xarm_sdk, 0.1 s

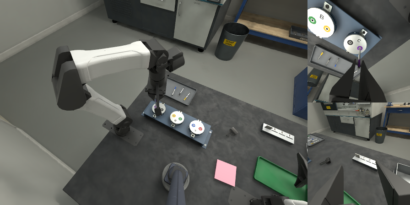R 283 -368 128, 80 53 -27, 58 -80 14, 75. L 219 210 116, 23 10 -97, -39 92 0, 14. Camera -99 36 633, 48 28 -83, 51 -86 0
right.set_servo_cartesian([283.4, -368.4, 127.7, 153.0, -72.3, 61.5])
right.set_gripper_position(850)
left.set_servo_cartesian([218.8, 209.7, 116.4, 179.8, 14.5, -156.8])
left.set_gripper_position(158)

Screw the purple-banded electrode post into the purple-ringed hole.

left.set_servo_cartesian([218.4, 209.0, 116.4, 179.7, 14.5, -132.2])
